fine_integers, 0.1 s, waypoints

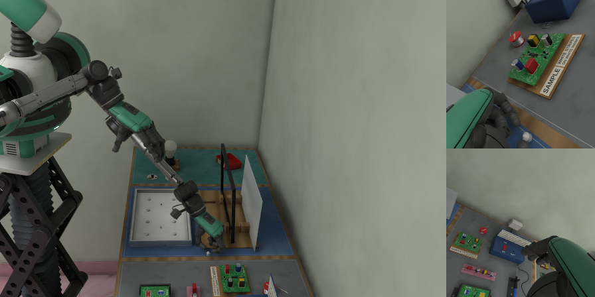R 423 -221 471, 0 0 -100, 100 0 0, 96, tips 15 -12 123, 21 106 124, 4 106 125, -13 107 122, -28 104 102. L 587 12 12, 0 -1 -100, -97 25 0, 10, tips 17 -29 106, 18 -65 108, 6 -43 74, -10 -40 66, -21 -39 60. Base. Camera 779 -1264 1015, -12 89 -43, 98 17 7
42335,-22115,47128,-22209,-22213,43,9600,1496,-1204,12306,2111,10564,12424,395,10632,12532,-1254,10668,12163,-2815,10435,10223,58715,1224,1216,19201,-24752,81,1005,1732,-2924,10629,1751,-6510,10781,622,-4349,7403,-1015,-4043,6621,-2143,-3938,6006,0,0,0

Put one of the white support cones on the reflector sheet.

42378,-22056,47168,-22208,-22218,19,9600,1492,-1201,12307,2112,10562,12425,393,10631,12533,-1256,10666,12164,-2816,10434,10224,58669,1167,-333,19210,-24750,88,1035,1754,-2852,10682,1745,-6522,10786,615,-4354,7347,-1012,-3994,6546,-2115,-3940,6021,-28,51,-6
